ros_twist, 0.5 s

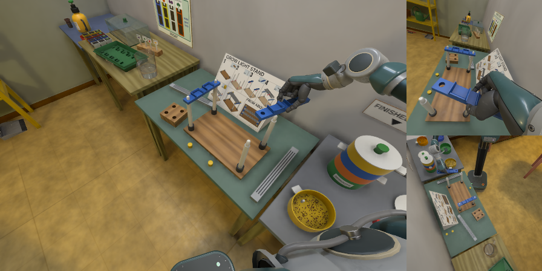R 490 -413 329, -6 35 -94, 99 17 -1, 18, tips 15 24 124, 15 68 126, 7 45 62, -10 43 56, -22 42 51. Base. Head -15 52. Camera 125 -26 738, 59 -16 -79, -26 -97 0

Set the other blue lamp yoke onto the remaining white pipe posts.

twist: {linear: {x: -0.025, y: 0.109, z: -0.102}, angular: {x: 0.01, y: 0.01, z: 0.58}}
gripper: {position: 0.004}
thumb: {thumb_x: -0.002, thumb_y: -0.016, thumb_z: 0.006}
index: {index_x: -0.003, index_y: 0.015, index_z: 0.004}
middle: {middle_x: 0.000, middle_y: 0.000, middle_z: 0.000}
ring: {ring_x: 0.000, ring_y: 0.000, ring_z: 0.000}
little: {little_x: 0.000, little_y: 0.000, little_z: 0.000}
cmd_vel: {linear: {x: 0.000, y: 0.000}, angular: {z: 0.000}}
head: {pan: 0.00, tilt: 0.00}
